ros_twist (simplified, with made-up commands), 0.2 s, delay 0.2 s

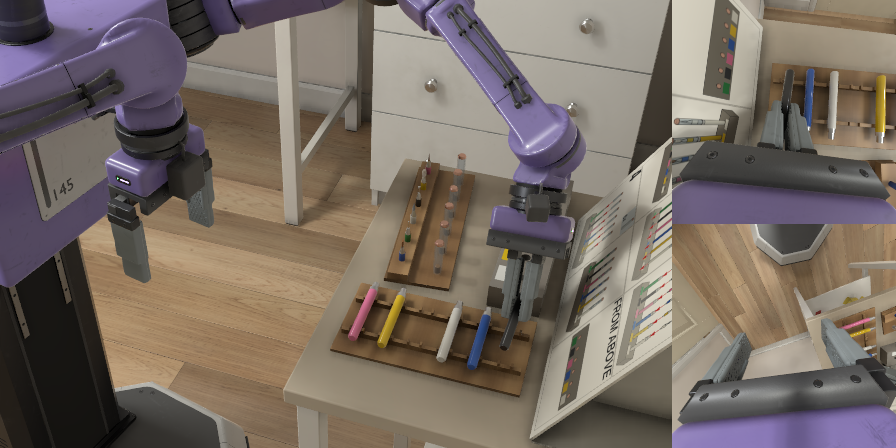R 333 -99 236, 0 0 -100, 0 100 0, 94. L 630 176 56, 15 -55 -82, -99 -15 -8, 10. Base. Camera 874 -639 856, -41 66 -63, 85 52 -1

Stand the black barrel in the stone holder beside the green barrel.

right_twist: {linear: {x: 0.000, y: 0.000, z: 0.000}, angular: {x: 0.00, y: 0.00, z: 0.00}}
right_gripper: {position: 0.094}
left_twist: {linear: {x: -0.032, y: 0.090, z: 0.049}, angular: {x: 0.52, y: -0.25, z: -0.37}}
left_gripper: {position: 0.000}
cmd_vel: {linear: {x: 0.000, y: 0.000}, angular: {z: 0.00}}
